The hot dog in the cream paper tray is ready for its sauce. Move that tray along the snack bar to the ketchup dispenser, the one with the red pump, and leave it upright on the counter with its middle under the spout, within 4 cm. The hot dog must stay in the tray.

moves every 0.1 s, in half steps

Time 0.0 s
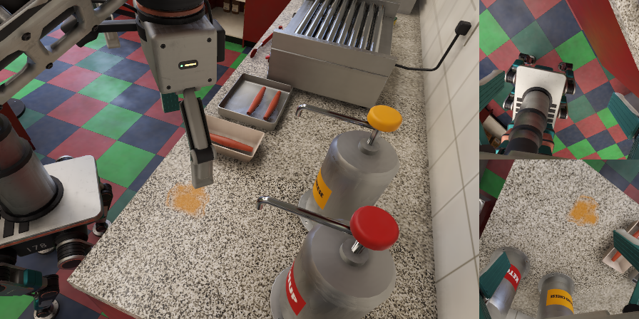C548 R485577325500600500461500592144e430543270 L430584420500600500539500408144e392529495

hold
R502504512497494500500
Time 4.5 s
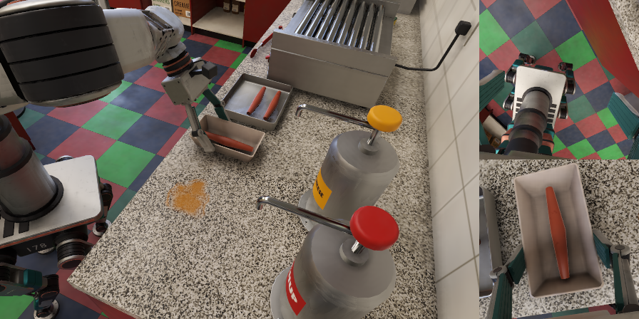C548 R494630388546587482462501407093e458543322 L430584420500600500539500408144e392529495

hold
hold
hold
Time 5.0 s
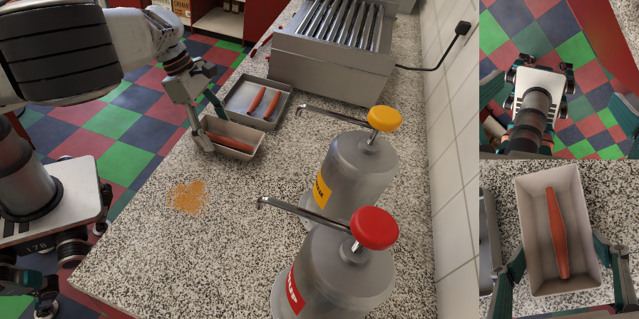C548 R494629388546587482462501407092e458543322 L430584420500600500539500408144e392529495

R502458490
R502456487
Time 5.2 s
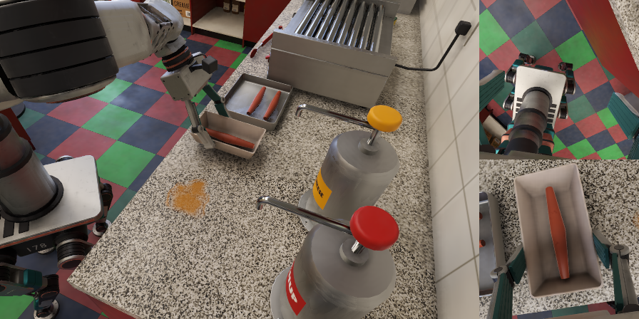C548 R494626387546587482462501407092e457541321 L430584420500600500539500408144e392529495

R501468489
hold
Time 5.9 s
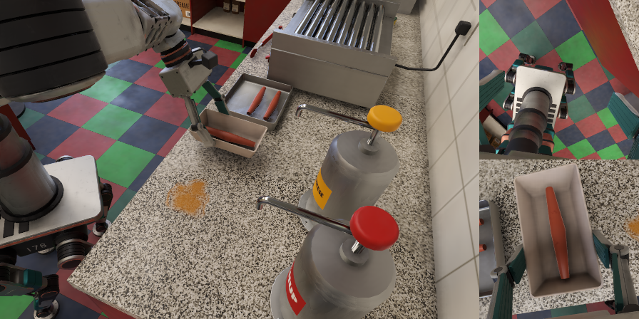C548 R495623384546587482462501407092e455539316 L430584421500600500539500408144e392529495

R505500404e471488414
R505500385e461486399
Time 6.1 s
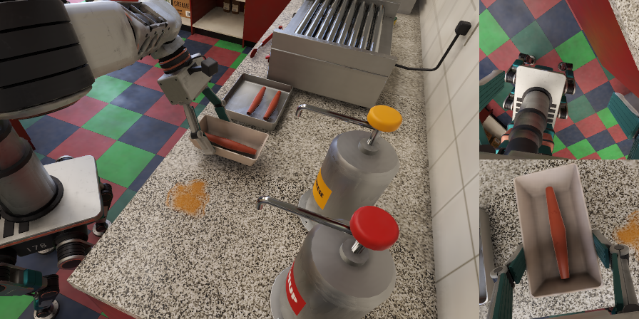C548 R495623376546587482462501407092e453538309 L430584420500600500539500408144e392529495

R503500377e453486396
R503500374e448494392
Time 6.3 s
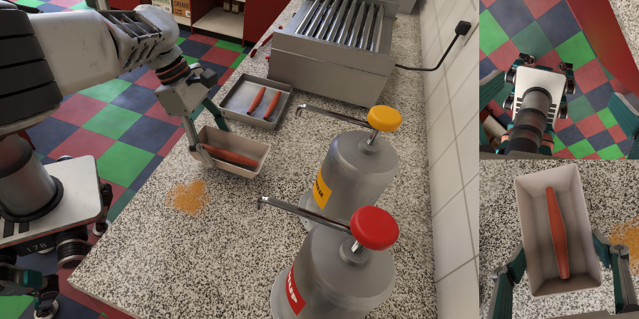C548 R495623366546587482462501407092e449537300 L430584421500600500539500408144e392529495

R503500374
R503502374
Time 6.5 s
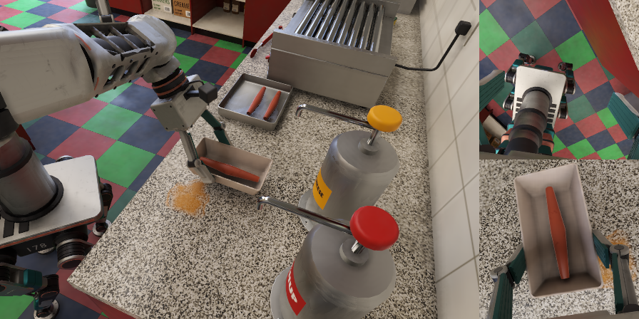C548 R496623356546587482462501407092e444537291 L430584420500600500539500408144e392529495

R503502374
R504504373
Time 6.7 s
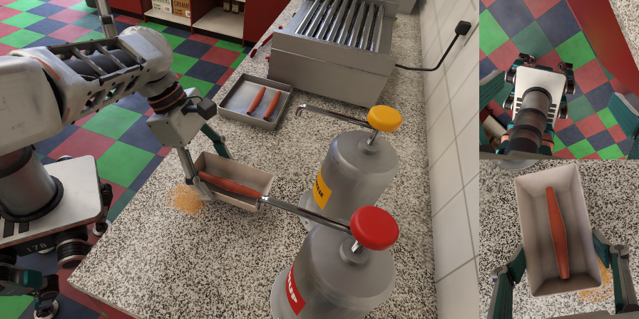C548 R496623345546587483463501407092e439540281 L430584420500600500539500408144e392529495

R504504373497502500500
R506506374e424572402
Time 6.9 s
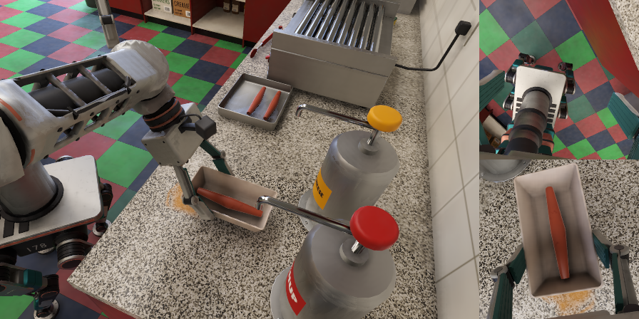C548 R496623337546587483463501407092e432544272 L430584420500600500539500408144e392529495

R507508376
R509516382
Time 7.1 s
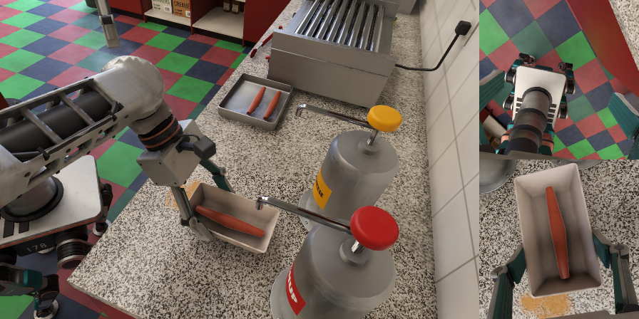C548 R496624324546587482462501407092e426551263 L430584420500600500539500408144e392530495

R511520393
R511522417
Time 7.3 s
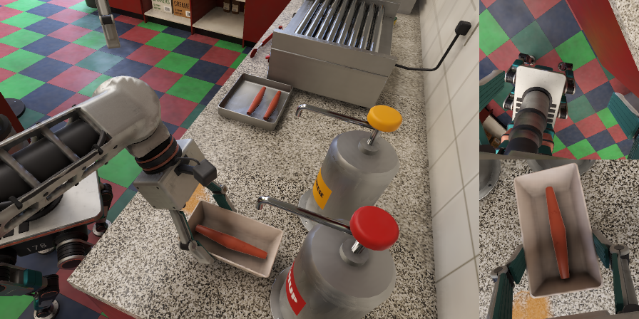C548 R497625315546587483462501407092e419560257 L430584420500600500539500408144e392530495

R512522443
R510522465
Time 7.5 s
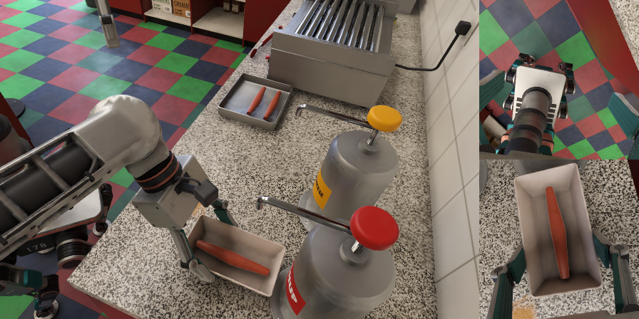C548 R498627309546587482462501407092e416566255 L430584420500600500539500408144e392530495

R507522481
R505516490
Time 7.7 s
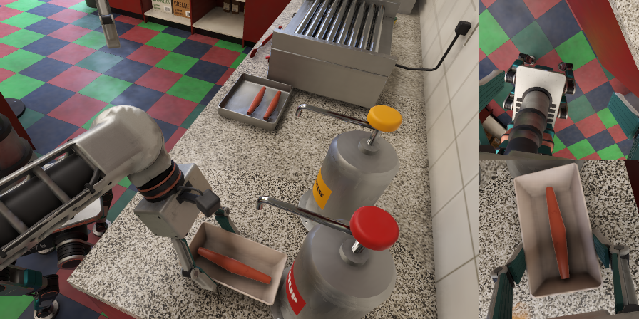C548 R499629307546587482462501407092e415568254 L430584420500600500539500408144e392529495

hold
hold
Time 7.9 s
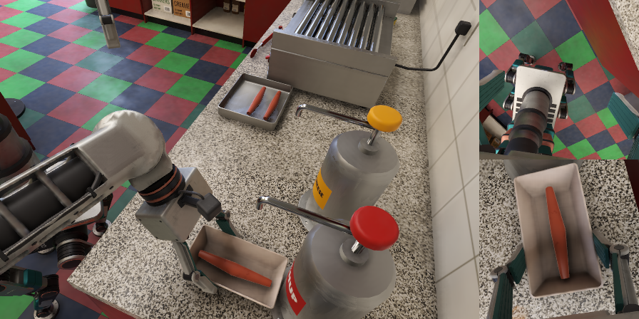C548 R499630306546587481462500408092e415568254 L430584420500600500539500408144e392529495

R500500500
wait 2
R500500500500500500520
hold
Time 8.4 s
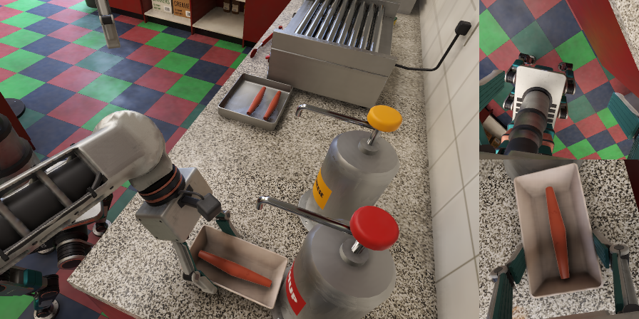C548 R499630306546587481462500408092e415568254 L430584420500600500539500408144e392529495

hold
hold
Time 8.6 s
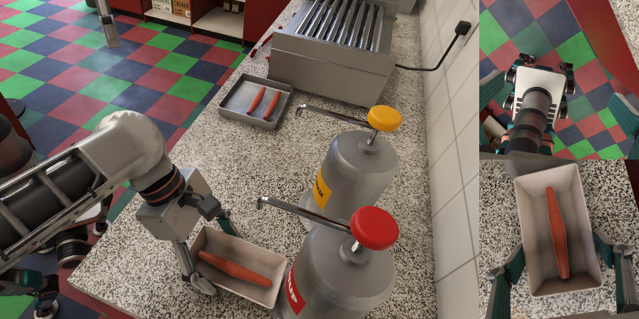C548 R499630306546587481462500408107e415568254 L430584420500600500539500408144e392529495

hold
hold
R496492501
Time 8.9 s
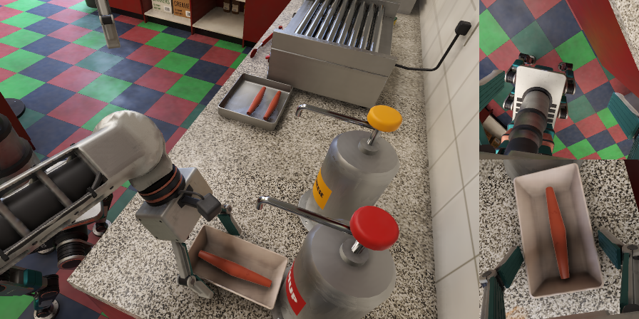C548 R499630306546587481462500408112e415568254 L430584420500600500539500408144e392529495

R488478505
R476458515
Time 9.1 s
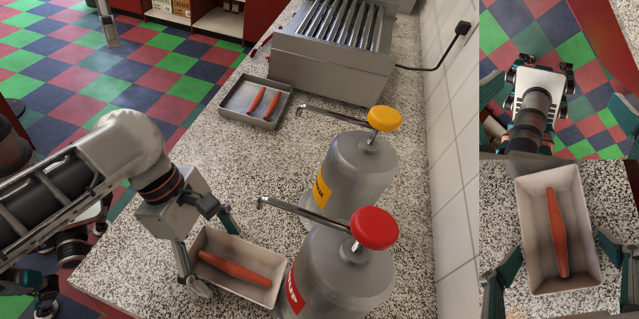C548 R498629307546587481462500408112e415568254 L430584420500600500539500408144e392529495

R462438530
R451424544
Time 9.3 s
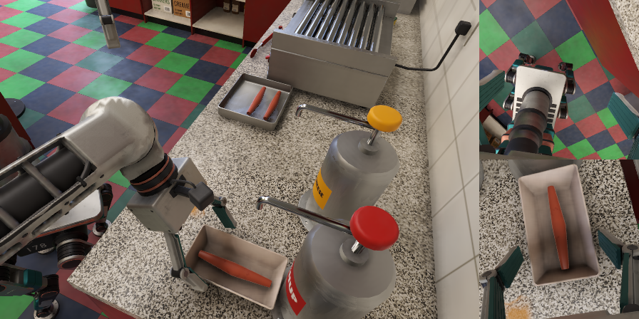C548 R496625309546587482462501408112e414568254 L430584420500600500539500408144e392529495

R444420558
R441420569
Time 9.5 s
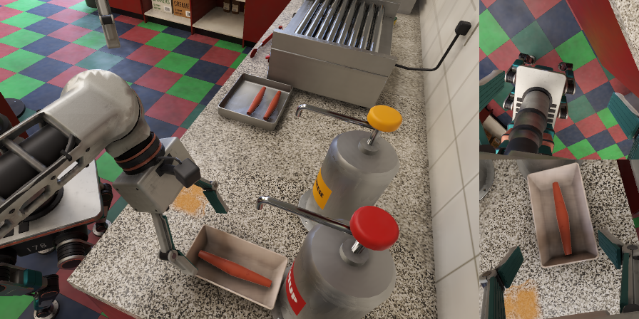C548 R491618313547587482462501408112e415565254 L430584420500600500539500408144e392529495

R437424577
R438426582e534408537
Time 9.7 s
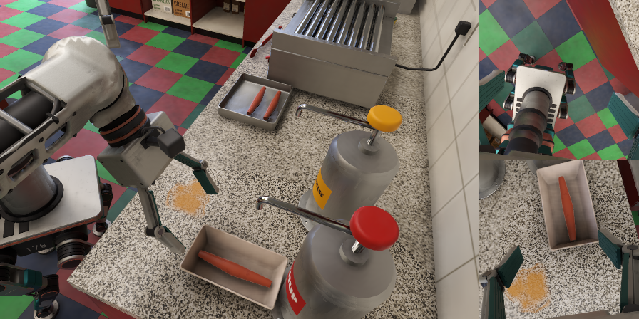C548 R486611319547586481462501408112e417558256 L430584420500600500539500408144e392529495

R439430583e532406541
R444438576
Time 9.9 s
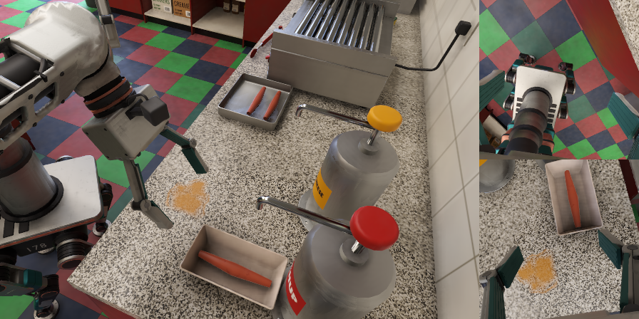C548 R481605326547586481462500408112e420550260 L430584420500600500539500408144e392529495

R454450566
R466464547
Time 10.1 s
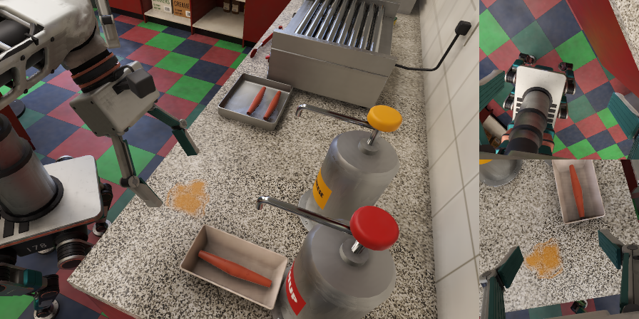C548 R477600332547586481462500408112e422543264 L430584420500600500539500408144e392529495

R481480527
hold
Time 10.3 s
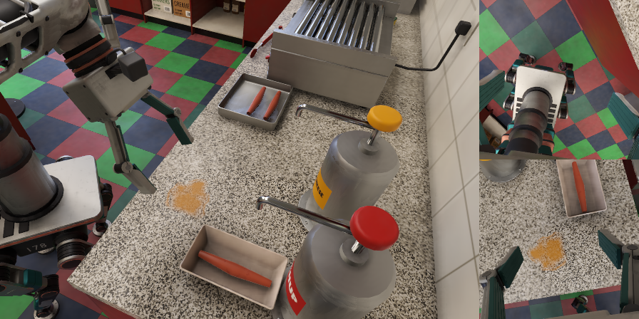C548 R475598335546586481462500408112e423539266 L430584421500600500539500408144e392529495

hold
hold
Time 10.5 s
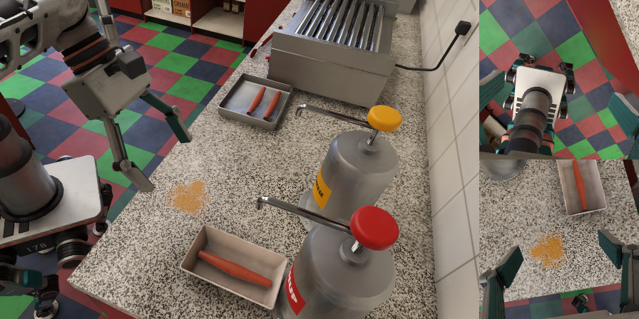C548 R474598335546587481462500408112e424539266 L430584420500600500539500408144e392529495

hold
hold
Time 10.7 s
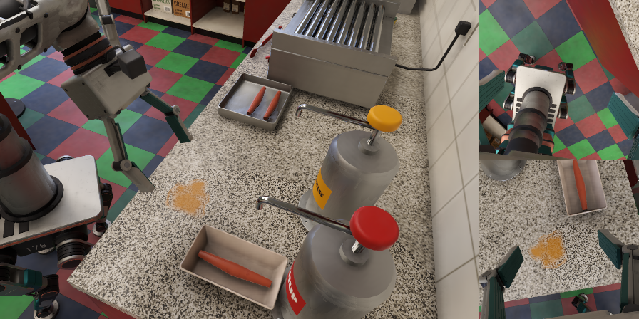C548 R475598335546587481462500408112e424539266 L430584420500600500539500408144e392529495

hold
hold
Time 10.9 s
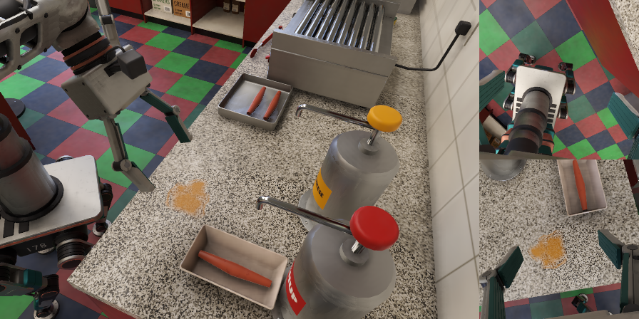C548 R475598335546587481462500408112e423539266 L430584420500600500539500408144e392529495

hold
hold
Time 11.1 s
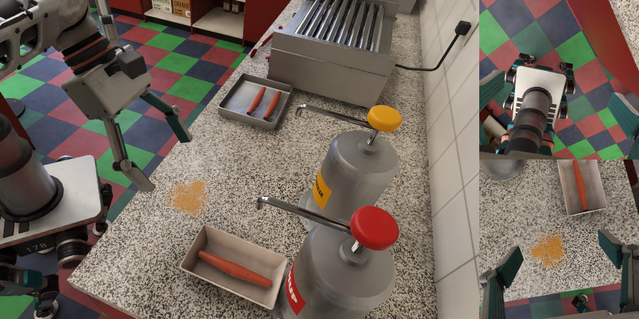C548 R475598335546587481462500408112e423539266 L430584420500600500539500408144e392529495

done
